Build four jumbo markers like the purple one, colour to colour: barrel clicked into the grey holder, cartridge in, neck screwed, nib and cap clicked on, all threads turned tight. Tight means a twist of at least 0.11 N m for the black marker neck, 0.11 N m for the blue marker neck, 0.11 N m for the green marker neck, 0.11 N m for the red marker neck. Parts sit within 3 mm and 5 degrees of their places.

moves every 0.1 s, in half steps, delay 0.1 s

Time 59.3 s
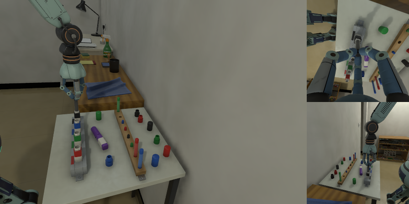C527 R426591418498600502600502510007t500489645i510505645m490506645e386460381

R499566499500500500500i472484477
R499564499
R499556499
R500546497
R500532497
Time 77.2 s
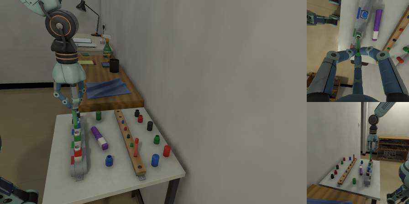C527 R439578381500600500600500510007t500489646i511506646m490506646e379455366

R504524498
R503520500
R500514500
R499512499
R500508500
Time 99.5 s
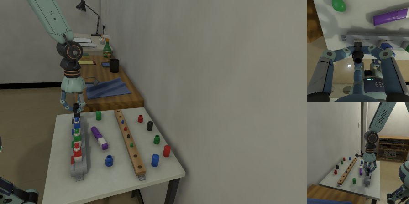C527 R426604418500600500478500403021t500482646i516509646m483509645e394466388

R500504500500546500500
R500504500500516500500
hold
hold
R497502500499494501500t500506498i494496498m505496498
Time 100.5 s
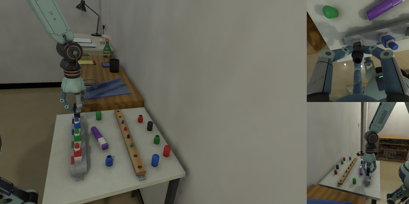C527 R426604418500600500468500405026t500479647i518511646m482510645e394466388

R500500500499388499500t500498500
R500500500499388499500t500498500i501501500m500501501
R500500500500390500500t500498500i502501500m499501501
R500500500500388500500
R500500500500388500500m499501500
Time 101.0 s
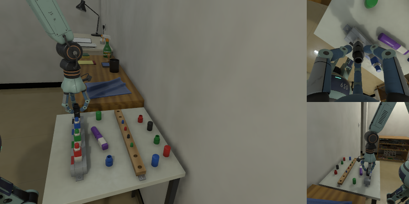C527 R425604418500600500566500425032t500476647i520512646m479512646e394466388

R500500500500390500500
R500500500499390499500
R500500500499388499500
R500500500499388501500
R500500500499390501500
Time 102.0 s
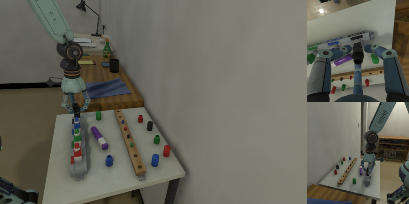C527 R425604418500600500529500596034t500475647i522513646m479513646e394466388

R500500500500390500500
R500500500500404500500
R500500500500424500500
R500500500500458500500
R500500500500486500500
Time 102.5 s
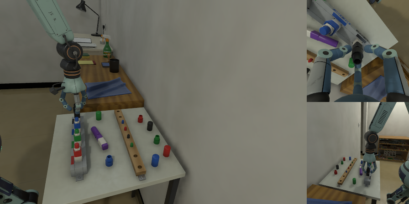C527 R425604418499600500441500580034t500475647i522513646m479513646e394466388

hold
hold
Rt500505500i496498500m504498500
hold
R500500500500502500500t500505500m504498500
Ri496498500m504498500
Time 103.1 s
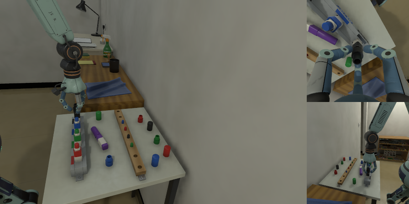C527 R425604418499600500436500577028t500479647i519511646m481511646e394466388

R500500500500502500500t500500499i496498500m500499500
R500500500500508500500i496498500m499500500
R500500500500530500500i496497500
R500500500500558500500t500505499i497498498m506497498
R501500501500586500500t500507498i493496496m510494496
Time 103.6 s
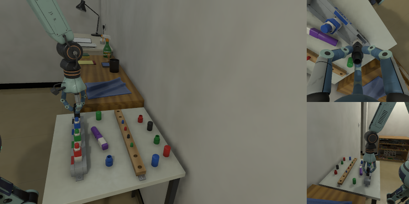C527 R425604418500600500445500583025t500479646i516509647m481511647e394466388

R501502501500604500500t500508497i492496495m511493495
R500502500500612500500t500507497i490496495m510492495
R500500500500612500500t500508497i488496494m511491494
R500500500501614501500t500509497i487495494m512490494
R500502500501612501500t500509496i486495493m513490493
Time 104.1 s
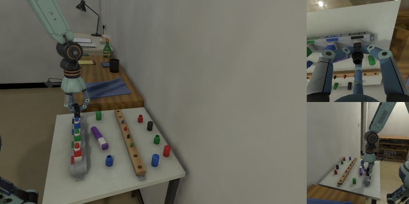C527 R425604418500600500536500593021t500482646i516507646m484511646e394466388

R501500499500614500500
R501500499500612500500
R500502500500614500500i486496493
R500502500500614500500
R500502500500612500500
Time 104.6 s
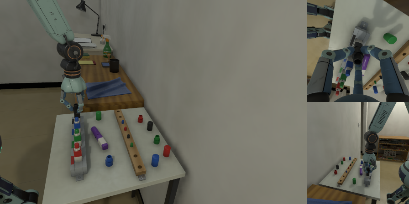C527 R426604418500600500599500513020t500483645i515507646m484512646e394466388

R500502497503612500500
R500500497503614500500
R499500499500616500500
R499502499500614500500
R499502499500612500500
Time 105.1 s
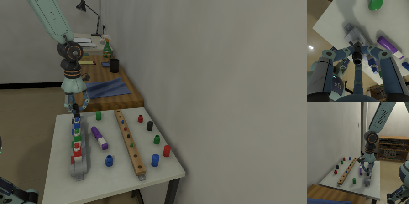C527 R426604418500600500558500419020t500483645i515507646m484511646e394466388

R499502499500614500500
R499502499500610500500
R497502500500596500500i486497494m512489493
R497502500500576500500
R497502500500544500500
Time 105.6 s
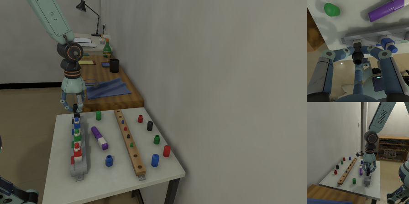C527 R426604418500600500461500408020t500483645i515507646m484511646e394466388

hold
hold
hold
R500500500500500500500
hold
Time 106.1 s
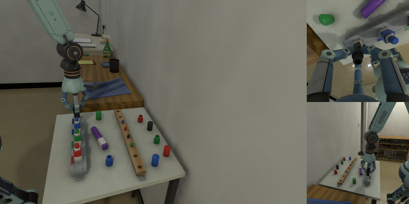C527 R426604418500600500444500417020t500483645i515508646m483511646e394466388

hold
hold
R499500501500494500500t500505498i492498497m508494496
R499502501500484500500t500501500i499500500m502499500
R499502501500460500500t500498500i501501500m499501500
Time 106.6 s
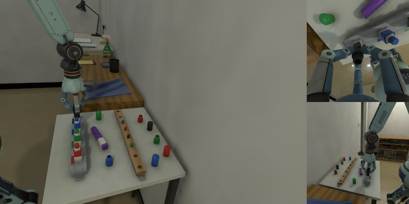C527 R426604418500600500447500415021t500482646i515508646m483511646e394466388

R499502501500436500500t500496500i503502500m497502500
R497502500500412500500t500496500i503502500m497502500
R500500500499394499500m497502500
R500500500499390499500t500499500i502500500m499501500
R500500500500388500500t500499500i503501500m499500500
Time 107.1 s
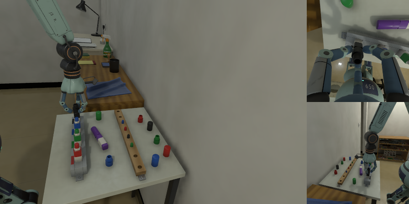C527 R426604418500600500519500402029t500477646i518511646m479513647e394466388

R500500500500386500500t500499500
R500500500500390500500t500498501i502502500
R500500500500390500500
R500500500499388499500
R500500500499388499500
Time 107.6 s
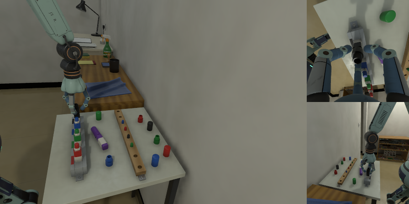C527 R426604418500600500595500470033t500475647i521512646m479513647e394466388

R500500500499390501500
R500500500499388501500
R500500500500388500500
R500500500500388500500
R500500500500388500500
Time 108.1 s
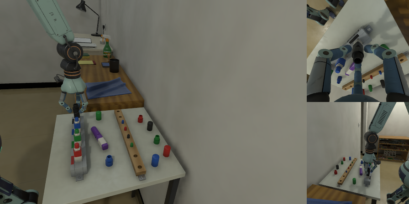C527 R425604418499600500573500568033t500475647i521513646m479513647e394466388

R501500501500388500500
R500500500499386499500
R500500500499388499500
R500500500500394500500
R500500500500406500500
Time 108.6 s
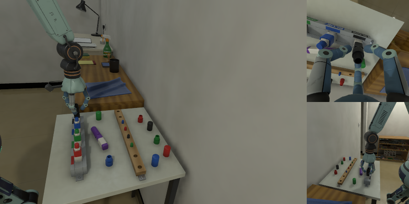C527 R425604418500600500476500597033t500475647i521513646m479513647e394466388

R500500500500424500500
R500500500500456500500
R500500500500486500500
R500500500500498500500
hold
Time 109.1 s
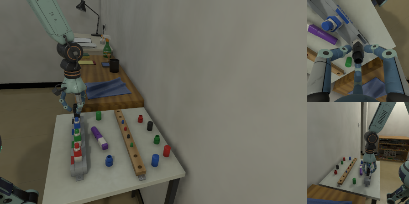C527 R425604418499600500435500576033t500475647i521513646m479513647e394466388

hold
Rt500506500i496497500m505497500
R500500500500502500500
Rt500506500m505497500
R500500500500502500500t500506500i496498500m505497500
Rt500501500i498499500m501499500
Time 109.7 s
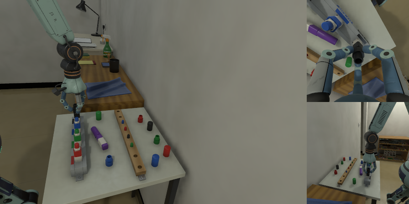C527 R426604418500600500436500577024t500481647i518510647m483510647e394466388

R500500500500508500500t500505498i495497498m506496497
R500502500500530500500t500509495i490494494m511493493
R500502500500558500500t500512494i486492492m515491491
R500500500500584500500i486493493
R500500500500602500500t500507497i490496496m509494496
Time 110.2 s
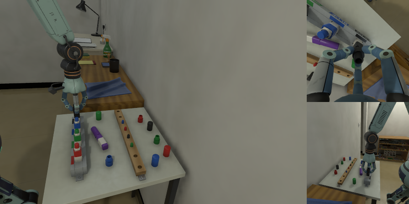C527 R426604418500600500464500593021t500482647i517509646m485510646e394466388

R500500500500610500500t500508496i489495495m510493495
R500500500500614500500t500510495i487495494m511492494
R500500500501612499500t500511495i486494493m513491493
R501500501503614500500
R501500501501614501500m513492493
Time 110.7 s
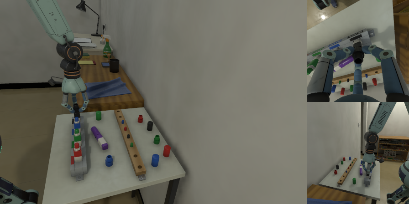C527 R426605418500600500562500578021t500482646i517509646m484509646e394466388

R500500500500614500500
R500500500500614500500
R500500500501612501500
R500500500500614500500
R500500500500614500500
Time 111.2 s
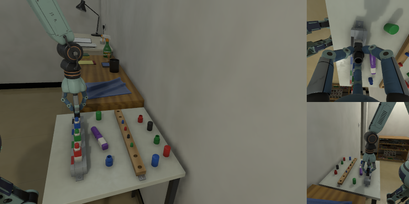C527 R426605418499600500598501483021t500482646i517509646m484509646e395466388

R500500500500614500500
R501500499500614500500
R501500499500612500500
R500500500500612500500
R500500500500614500500
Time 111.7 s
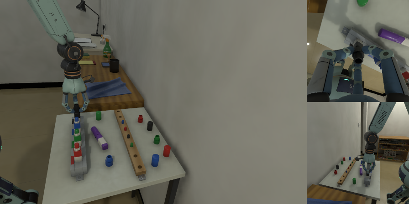C527 R426605418500600500531500405021t500482646i517509646m484509646e395467388

R499500499500610500500
R499500499500594500500
R499500499500576500500
R500500500500544500500
R500500500500516500500t500509496i488496495m511493494
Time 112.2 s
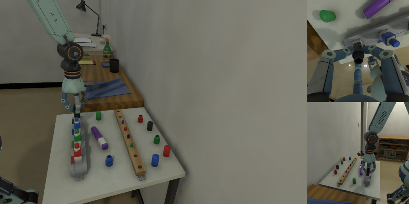C527 R426605418500600500448500415021t500482646i517509646m484509646e395467388

Rt500507497i490497496m509494496
hold
R500500500500498500500t500505498i492497497m507495497
R499500499501494499500t500502499i497499499m503498499
R499500499501484499500t500499500i501500500m499500500
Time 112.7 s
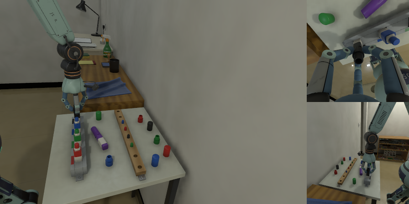C527 R426605418500600500446500416021t500482646i517509646m484510647e395467388

R499500499500462500500t500497500i503501500m498502500
R500500500500438500500t500495500i504502500m496503500
R500500500500414500500t500494500i505503500m495503499
R500500500499400499500t500496500i503502500m497502500
R500500500499392499500i501501500m498501500
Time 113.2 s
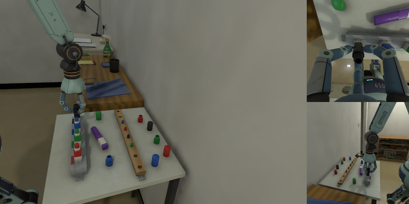C527 R426605418500600500499500400033t500476647i522512646m479512647e394466388

R500500500499390499500
R500500500500390500500
R500500500500392500500
R500500500499390499500
R500500500499390499500
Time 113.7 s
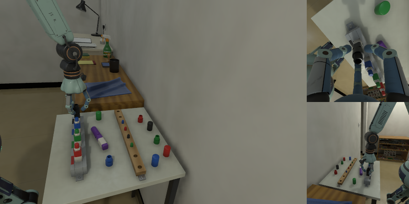C527 R426605418500600501586500449034t500475647i522513646m478513647e394466388

R500500500499390499500
R500500500499392499500
R500500500499390501500
R500500500499392501500
R500500500499390499500
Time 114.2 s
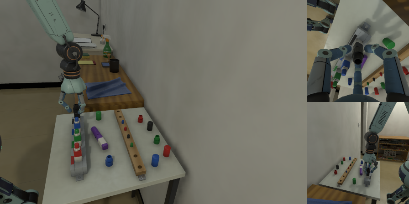C527 R426605418500600500587500549034t500475647i522513646m478513647e394466388

R500500500499390499500
R500500500499390499500
R500500500500392500500
R500500500500390500500
R500500500499388499500
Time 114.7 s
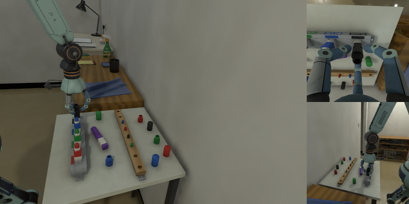C527 R425605418500600501502499600034t500475647i522513646m478513647e394466388

R500500500499390499500
R500500500499392499500
R500500500499390499500
R500500500499394501500
R500500500499408501500
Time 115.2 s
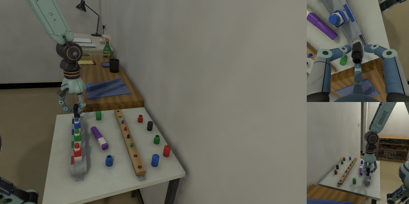C527 R425605418500600500415500552034t500475647i522513646m478513647e394466388

R500500500500426500500
R500500500500458500500
hold
R500500500500498500500
hold
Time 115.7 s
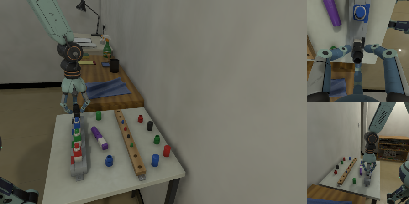C527 R425605418499600500400499509034t500475647i522513646m478513647e395466388

hold
Rt500505500i496498500m505497500
R500500500500502500500
Rt500505500i496498500
R500500500500502500500t500501500i496498500m505497500
Ri496498500m505497500
R500500500500506500500i496498500m501499499
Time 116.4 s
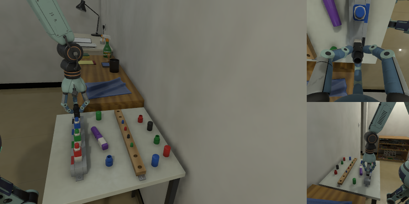C527 R425605418499600500401499510025t500479647i518510646m483510647e395466388

R500502500500530500500t500505498i495497498m506496497
R500502500500556500500t500513494i487493492m515491491
R500500500500580500500t500519491i480489487m521487486
R500500500500598500500t500514494i484491491m517489490
R500500500500606500500t500514494i483491491m517489490
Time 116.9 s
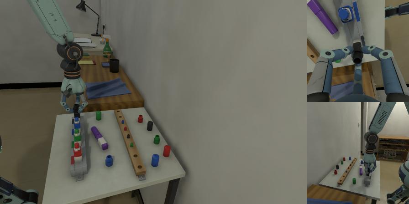C527 R425605418499600500412500548021t500480646i516509646m485509646e395466388

R500500500500610500500t500516492i481489488m519487488
R500500500500608500500t500518491i479488486m521486486
R499500499501608501500t500519491i478488486m522485486
R499500499501610501500m522485485
R500500500500608500500
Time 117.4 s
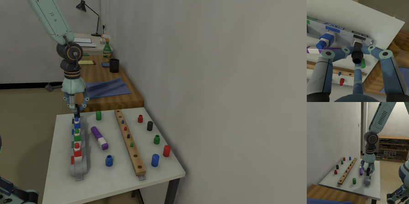C527 R426605418500600500496500600020t500481646i516509646m485509646e395466388

R499500501500610500500
R499500501501610501500
R500500500501608501500
R500500500501608501500
R500500500501610501500
